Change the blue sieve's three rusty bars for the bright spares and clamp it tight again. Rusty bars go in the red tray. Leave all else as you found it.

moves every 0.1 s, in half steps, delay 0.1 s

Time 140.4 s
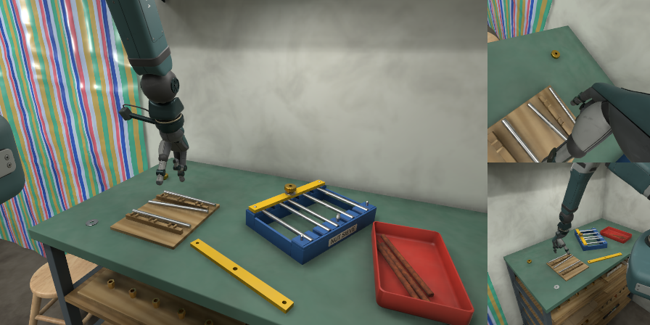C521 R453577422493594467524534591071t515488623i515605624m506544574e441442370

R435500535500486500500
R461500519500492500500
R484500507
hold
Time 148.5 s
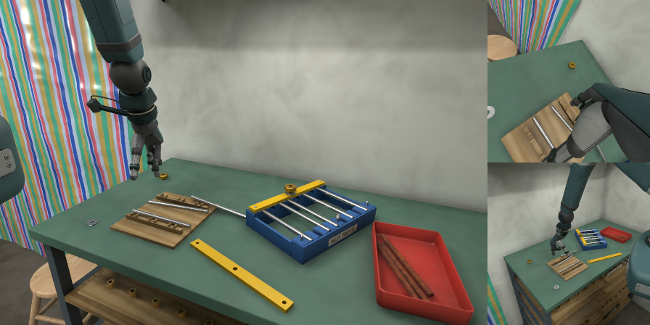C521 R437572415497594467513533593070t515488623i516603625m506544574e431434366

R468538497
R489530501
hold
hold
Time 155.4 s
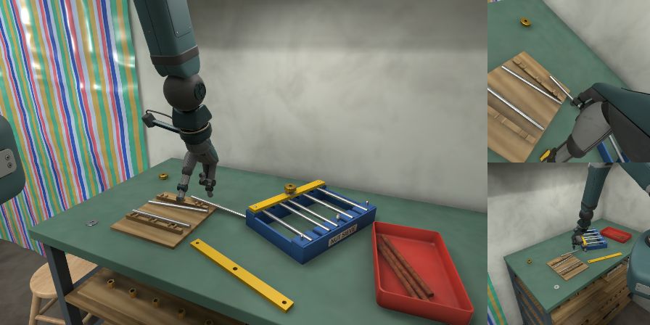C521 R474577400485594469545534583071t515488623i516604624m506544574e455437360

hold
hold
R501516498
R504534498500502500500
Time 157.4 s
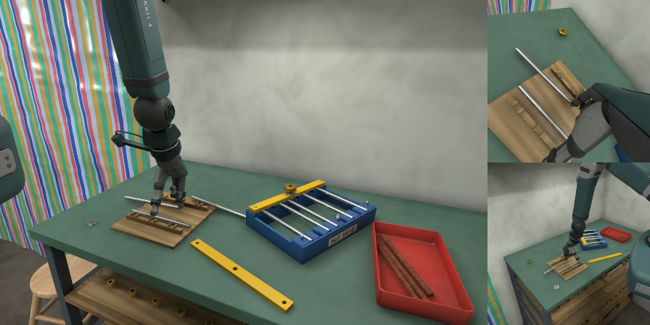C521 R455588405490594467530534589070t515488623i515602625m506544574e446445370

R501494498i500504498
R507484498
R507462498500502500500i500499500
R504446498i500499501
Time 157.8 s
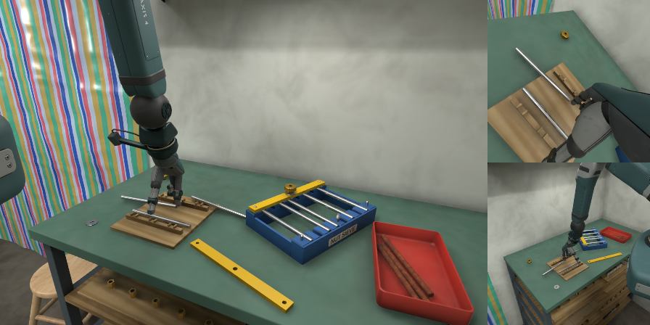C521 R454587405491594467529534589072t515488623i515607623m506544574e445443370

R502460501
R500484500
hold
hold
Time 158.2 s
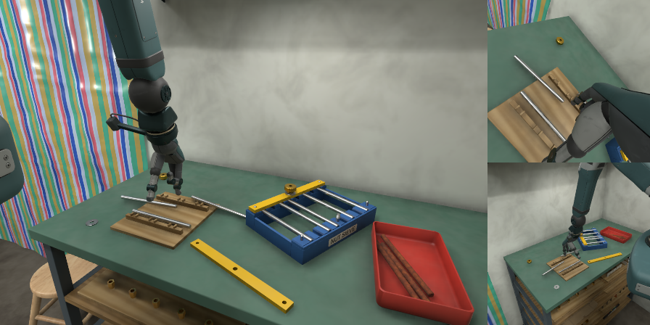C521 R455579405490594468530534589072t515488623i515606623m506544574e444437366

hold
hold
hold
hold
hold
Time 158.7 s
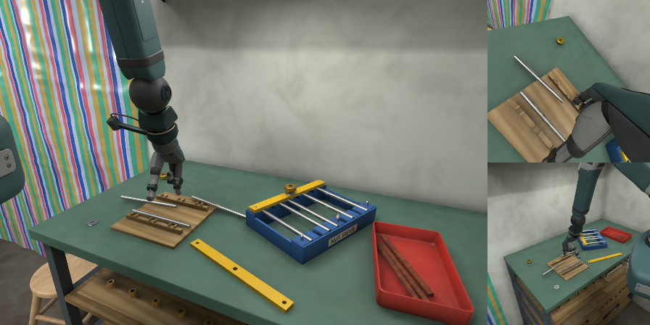C521 R455579405490594467530534589072t515488623i515606624m506544574e444437366

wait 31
R498480499
R493460499500498500500
R468458497500492500500
R441470493500486500500
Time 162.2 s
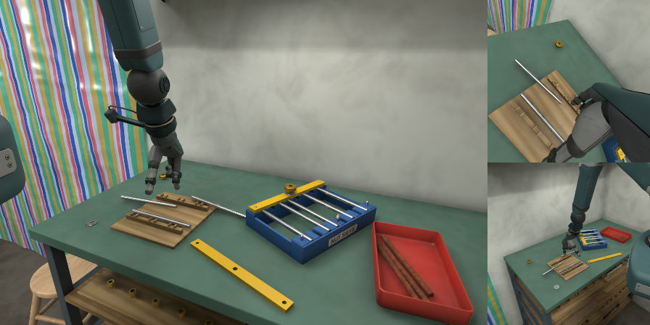C521 R454574405491594467529534590072t515488623i515606624m506544574e443434364

R420486493500480500500
R410496493500476500500
R405502492500476500500
R411508494499478502500
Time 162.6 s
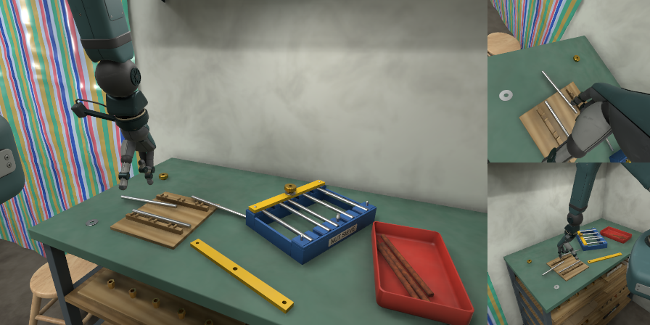C521 R436572403497594467513534593072t515488623i515606624m506544574e432430363

R439526496499484502500
R468538497
R490530500
hold
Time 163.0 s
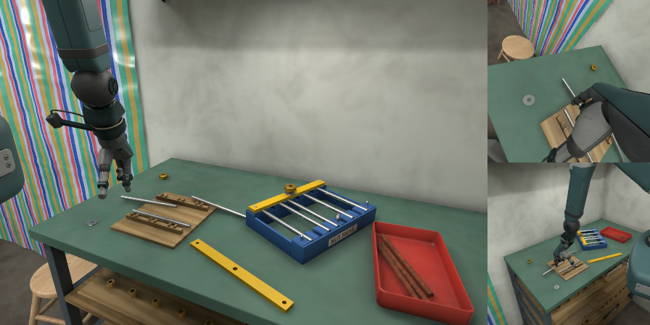C521 R428577402499594466507534594072t515488623i515606624m506544574e427433366

hold
hold
hold
hold
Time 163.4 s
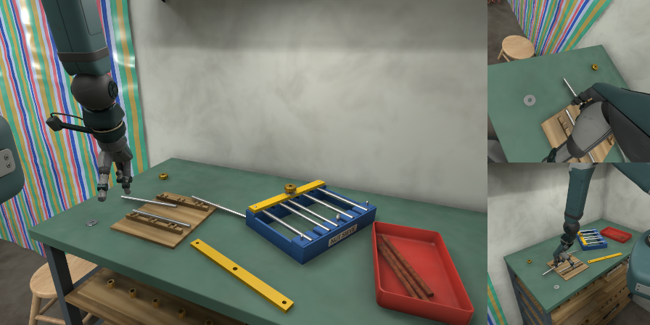C521 R427578402499594466507534594072t515488623i515606624m506544574e427434367

hold
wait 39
R513500497500504500500
R526500493500506500500
R533500491500508500500
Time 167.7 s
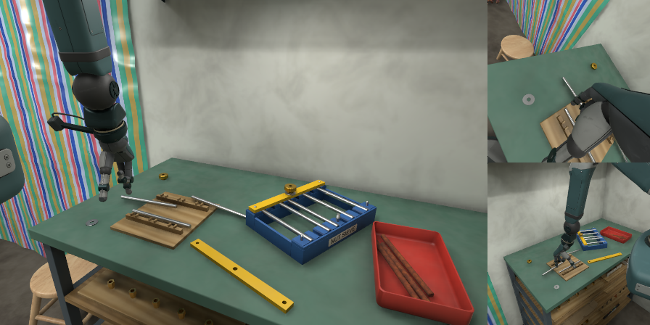C521 R429578402498594466508534594072t515488623i515606624m506544574e428434367

R533500491500508500500
R521500494500506500500
hold
hold
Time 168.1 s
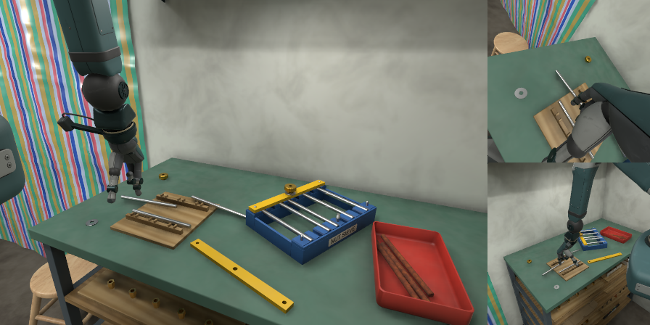C521 R434578400497594466513534593072t515488623i515606624m506544574e431434366

hold
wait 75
R479508506500494500500
R461518512500488500500
R461532512500488500500
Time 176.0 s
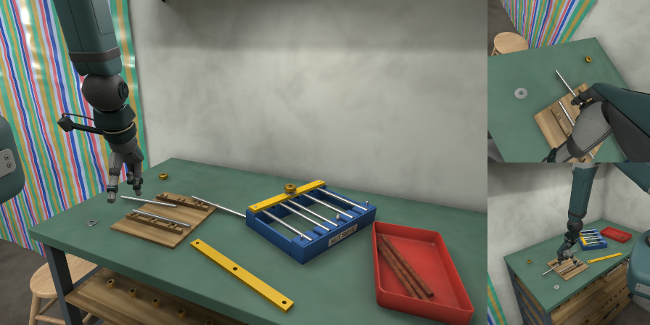C521 R433578401497594466512534593072t515488623i515606624m506544574e431434367

R475542508
R490542502
R500534497
R515518491500504500500
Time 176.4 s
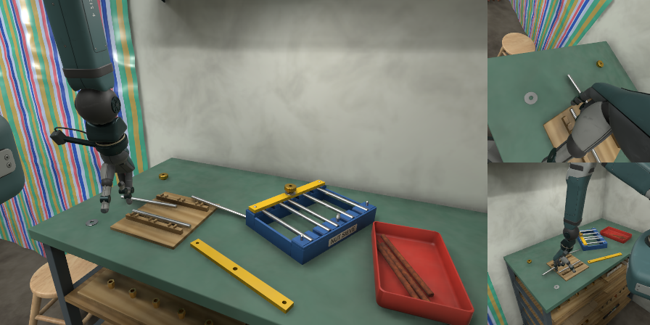C521 R427586402499594466507534594072t515488623i515606624m506544574e428441372

R531506484500508500500
R539500481500512500500
R543500479500512500500
R543500479500514500500
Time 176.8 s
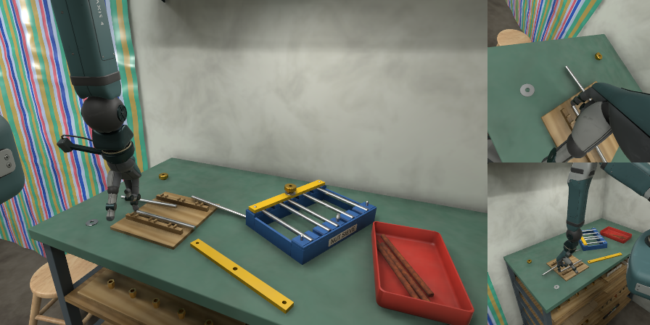C521 R432588400497594466511534593072t515488623i515606624m506544574e431442373

R543500479500514500500
R543500479500514500500
R545500477500512500500
R543500479500512500500
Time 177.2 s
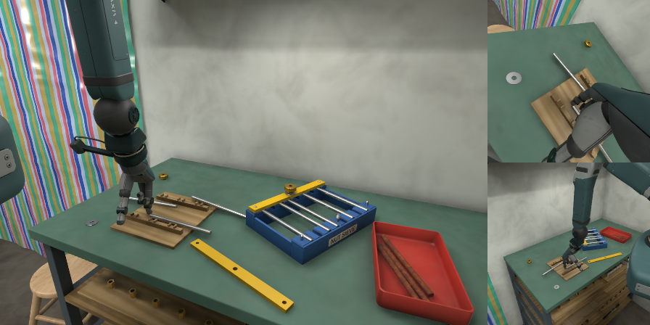C521 R441588396494594466520534592072t515488623i515606624m506544574e438442371

R539500481500512500500
R529500487500508500500
R512498495i500499500
R500494500
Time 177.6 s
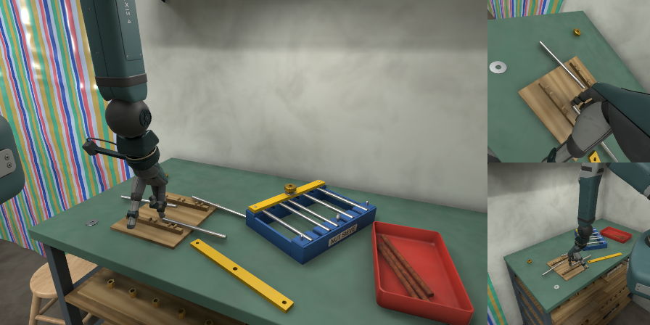C521 R448588392491594467527534590072t515488623i515606624m506544574e443442369

R495484503500498500500
R495462503i500501500
R496446502500498500500
R497460500
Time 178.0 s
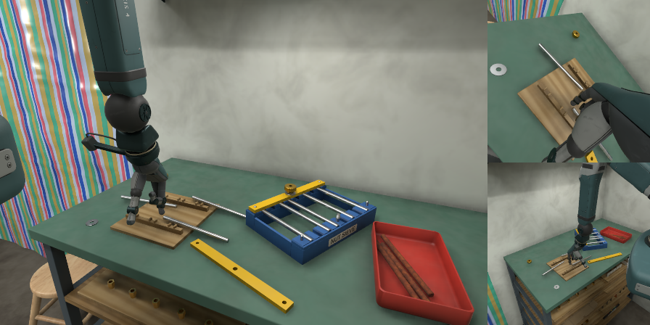C521 R447584392492594467527534590071t515488623i515605624m506544574e442438367

hold
R500500500
hold
hold
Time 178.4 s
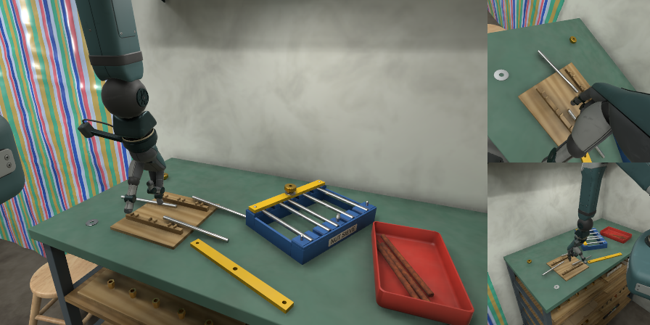C521 R447579392492594467526534590072t515488623i515606624m506544574e441434364

R516482500504502498500
R534466500509506495500t500510502i500495502
R564472498519512490500t500516500i500489501
R588488497527516486500t500516497i500489501
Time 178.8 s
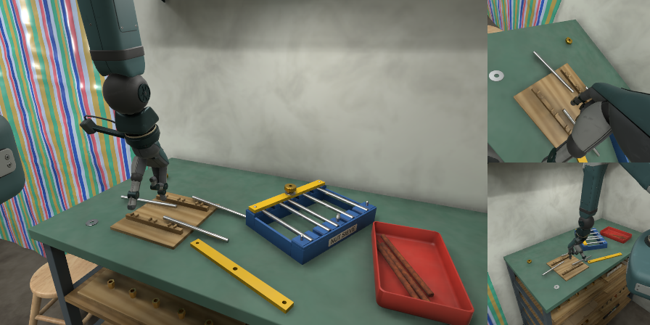C521 R450576393493595470528531591069t515490623i515605624m506544574e442431361

R602500499528518482500t500512492i500487496
R601508498527516480500t500512485i499488489
R585536495522514482500t500511486i500486483
R563564495517510486500t501512490i501489486
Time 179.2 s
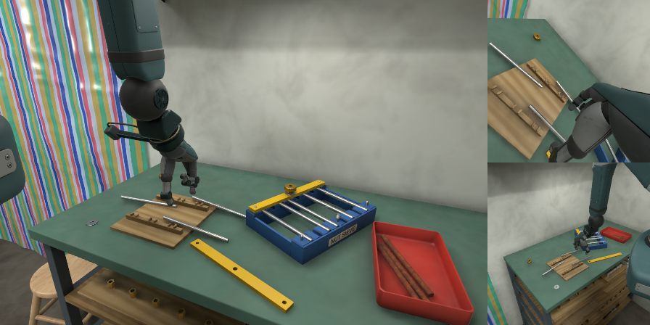C521 R469575393501599489541510591040t516509616i515586621m506544574e452433358

R537574499t501512496i501490493
R516566500504502495500t501511498i501490498
R503540497t501510500i501488500
R500516497t501506500i501495500
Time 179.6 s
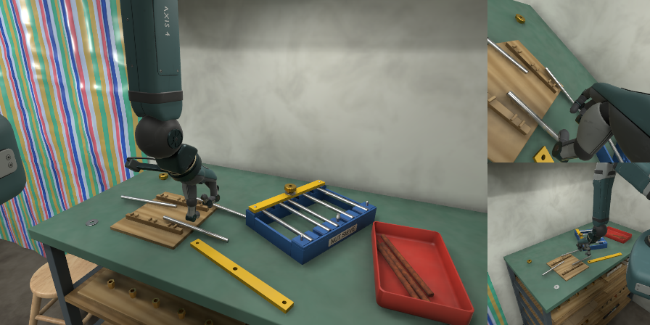C521 R478588393507600496546500589019t517524607i517572608m506544574e461447364

Ri501495500
Rt499494499i500497499
Rt499497499i501493498m500500498
Rt500501500i500499500m500500501
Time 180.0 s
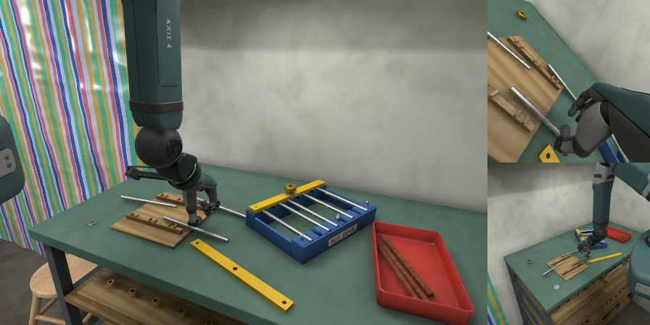C521 R478590393507600497546500589010t517529607i518564608m506544574e462450365

Rt501503500m500500501
Ri500501501
Rt500503498i500496498m500500499
Rt500501500i500501500m499500500
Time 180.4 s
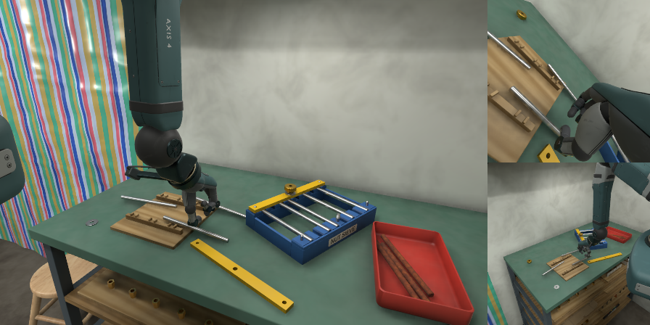C521 R478590393507600497546500589009t517529606i518563608m506543574e462449365

Ri500501500m499500500
Rm500500501
hold
hold
R490510502498496499500
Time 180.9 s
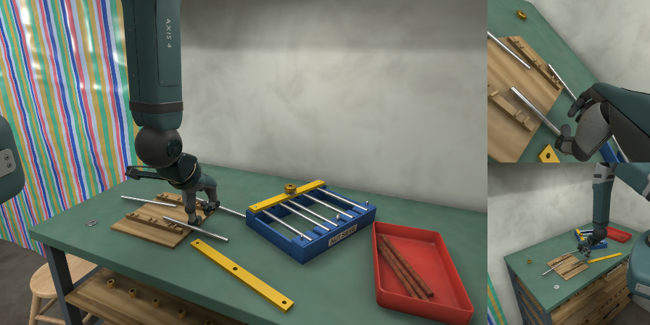C521 R478590393507600497546500589008t517530606i518563607m506543574e462449365

R478522505498492499500
R474530507498490499500
R478530505498492499500
R489526504
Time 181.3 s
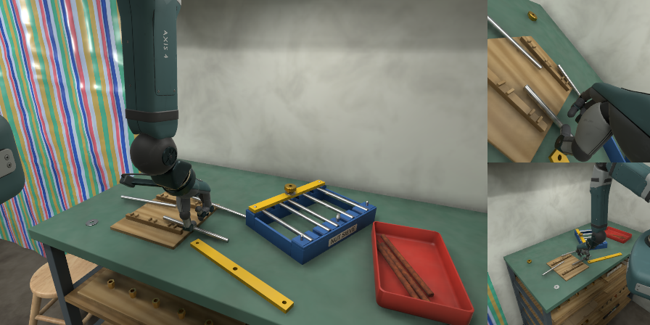C521 R474595394508600496541500591008t517530606i518563607m506543575e461453367

R496520502
hold
R498504499
hold
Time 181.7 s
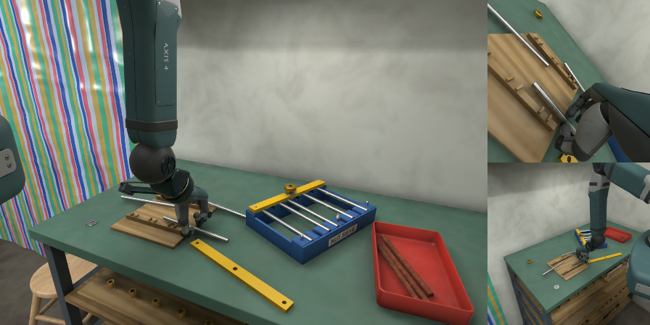C521 R473598394509600496540500592008t517530606i518563607m506543575e461457369

R500500500t500505500i500496500
hold
Ri500495500
Ri500495500
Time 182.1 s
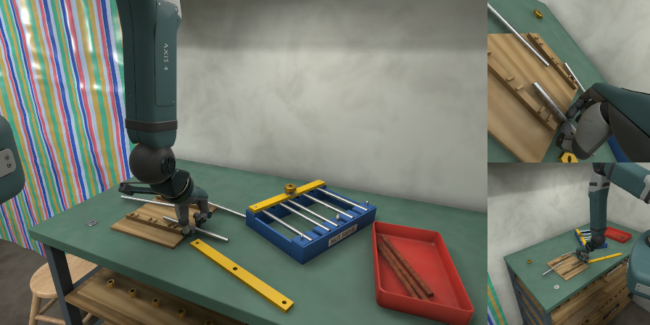C521 R473598394509600496540500592002t517534606i518560608m506543575e461457369

hold
Rt500497500i500495500
Rt500499499i500499499m500500499
Rt501502498i501498498m500500497
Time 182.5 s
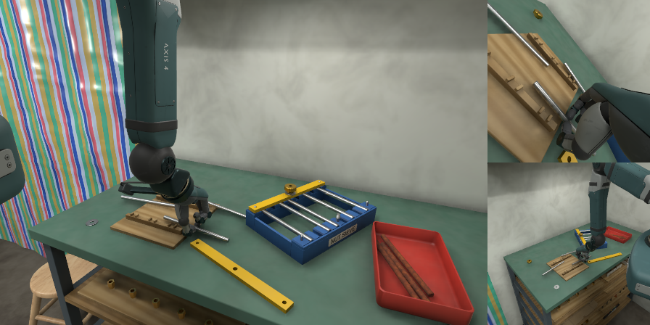C521 R473598394509600496540500592001t517534606i519556608m506543575e461457369

R500498500i501498498
R500490500t501504499i501497499m500500497
R500486500i500496499m500500497
R498484499t500504499m500500497
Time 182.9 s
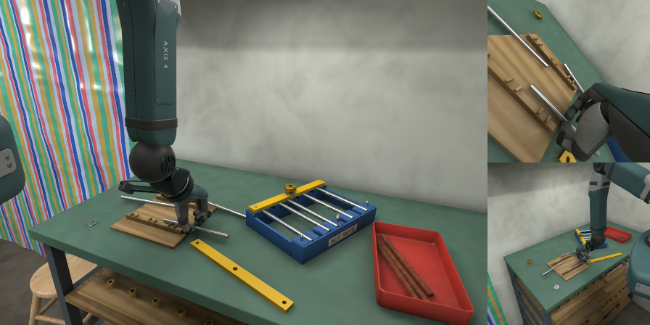C521 R473597394509600496540500592000t518535606i519556607m506543571e461456369

R498482499i500496498m500500497
R500480500t500505498i501496498m500500497
R502478501m500500497
R500476500m500500497
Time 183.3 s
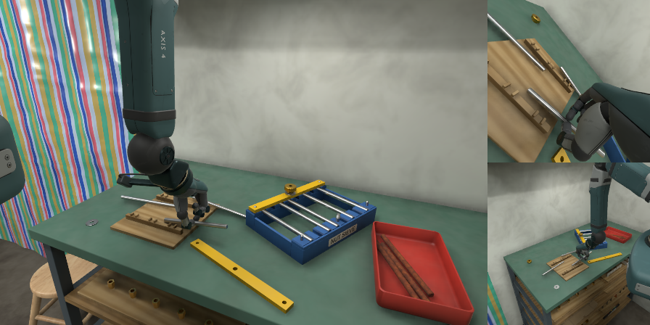C521 R473593394509600496540500592000t518535606i519555608m506543567e460453368

R500478500
Ri501495498m500501497
R500496500
hold
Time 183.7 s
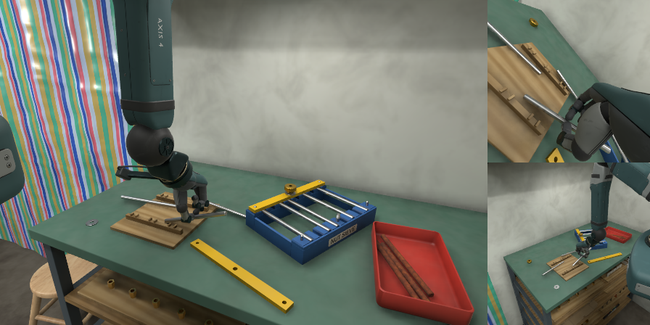C521 R473590394509600496540500592000t518535606i519555608m506544564e459449366

hold
R500474500t501508496i501493495
R502446501t501511494i502490493
R509424502
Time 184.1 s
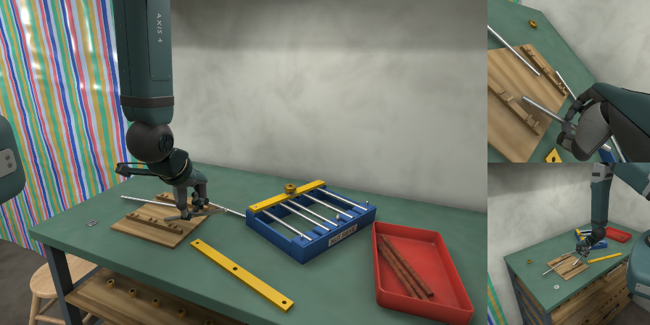C521 R473587394509600496540500592000t518535607i520555608m506544563e459448366

R519420502501504498500t501512494i501489494
R543434504500510500500
R569458508502514501500
R589478511502518501500
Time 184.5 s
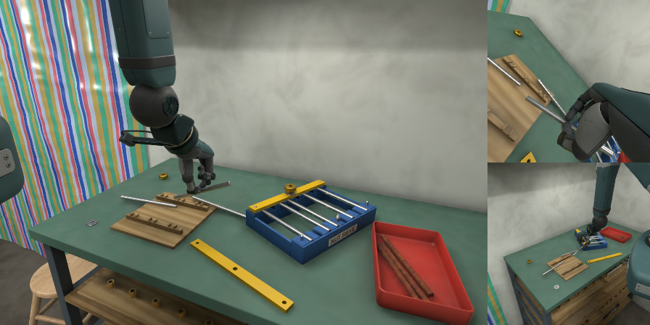C521 R479573395509600496544500590000t517535607i518555609m506544563e456434357

R602492512503520500500
R608498511503520500500
R610500511501518498500
R609498512501516498500
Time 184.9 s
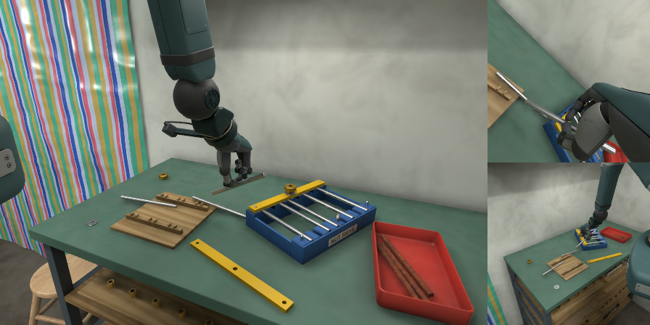C521 R499571398508600496556499583000t518535607i519555609m506544563e463435353

R608498511501516498500
R608498511504516498500
R609500510504516498500
R609500510503514500500
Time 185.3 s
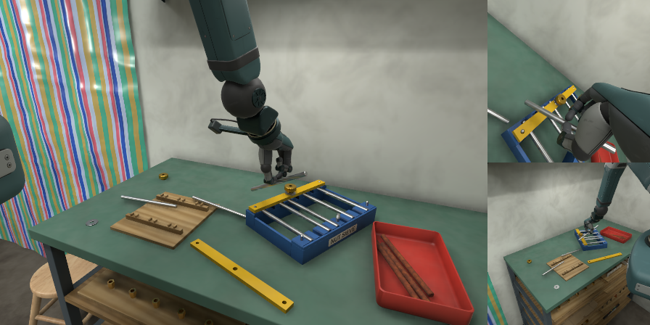C521 R521571401508600497565497576000t518535607i519555609m506544563e471440350

R608498511501512498500
R608498511503512497500
R606502513503512497500
R596516509503510497500
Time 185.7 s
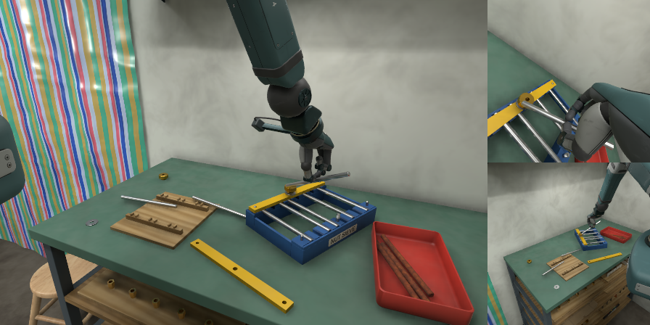C521 R543571403508600498572496569000t517535607i519555609m506544563e479448349

R580534507501508498500
R549550504
R519554502501502498500
R503536500
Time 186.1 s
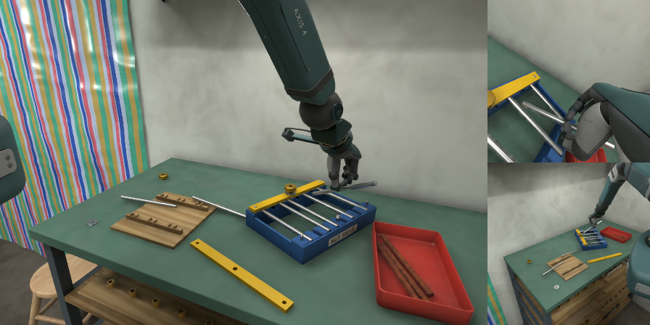C521 R557579405508600498575496566000t517535607i519555609m506544563e485461349

R498514499
hold
hold
R500486510498498499500
